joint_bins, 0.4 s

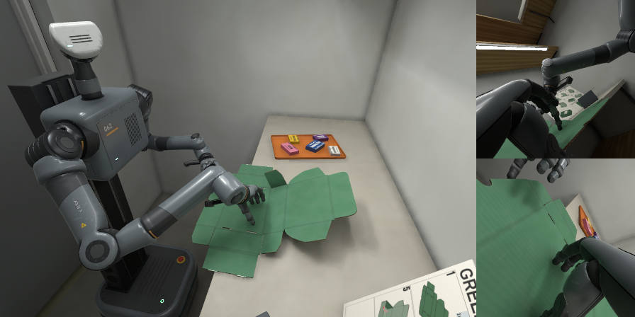R joints 32 32 -32 104 63 -68 -52, 586 -43 869, 35 6 -93, -3 100 6, 80, tips 13 -2 123, 28 94 125, 6 94 125, -17 95 121. L joints -27 21 -7 133 99 -47 -75, 401 63 881, 43 -71 -56, -29 48 -83, 79, tips 17 1 123, 28 -95 125, 6 -95 125, -17 -95 121. Torso joints 621. Base. Camera 678 -671 1483, -18 83 -53, 98 20 -3

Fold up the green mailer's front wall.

128 128 128 128 128 128 128 208 128 128 128 128 128 128 128 128 128 128 128 128 144 129 125 134 111 141 156 183 128 128 128 128 128 128 128 128 128 128 128 128 128 128 128 128
